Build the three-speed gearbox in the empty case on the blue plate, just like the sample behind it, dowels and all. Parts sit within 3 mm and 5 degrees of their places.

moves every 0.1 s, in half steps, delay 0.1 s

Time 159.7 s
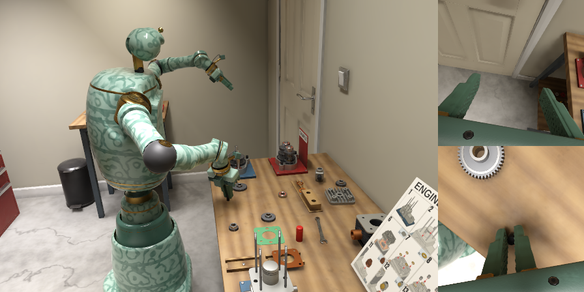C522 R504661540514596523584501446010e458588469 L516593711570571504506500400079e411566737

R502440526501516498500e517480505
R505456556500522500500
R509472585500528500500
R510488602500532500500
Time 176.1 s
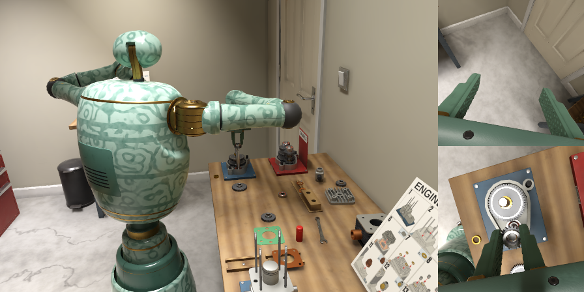C522 R516634600499596527600500505023e557579525 L406593693542571557580500440079e320566630

R497512497
R500512500
R501512498
R501512498
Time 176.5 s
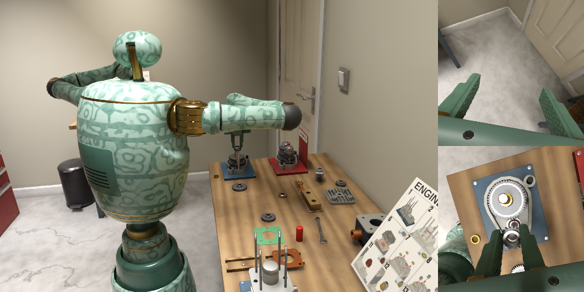C522 R516636599499596527600500505023e557581524 L406593693542571557580500440079e320566630

R500510500
R500506500
hold
hold
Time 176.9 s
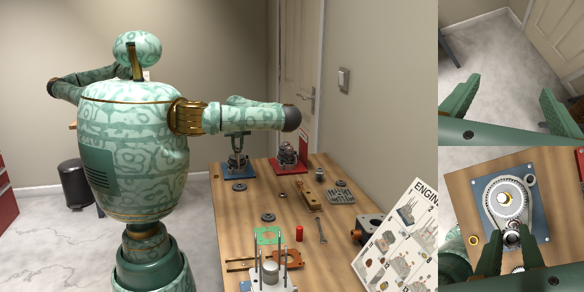C522 R516638599499596527600500506023e557582524 L406593693542571557580500440079e320566630

hold
R498522499
R498544499
R500558500
R500560500
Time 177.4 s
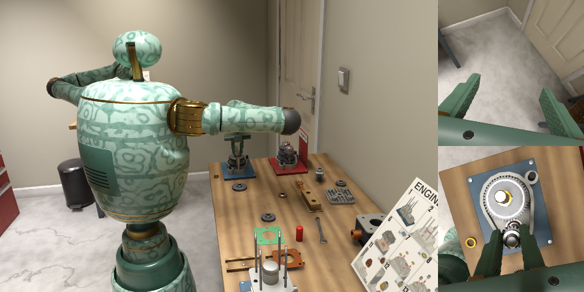C522 R516645599499596527600500506023e556585524 L406593693542571557580500440079e320566630

R498558499
R498552499
R501538498
R501524498
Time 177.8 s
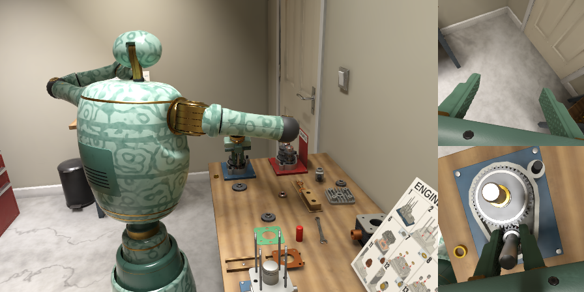C522 R515656599499596527600500506023e555592524 L406593693542571557580500440079e320566630

R500512500
R498506499
hold
hold
R498506499499500502510
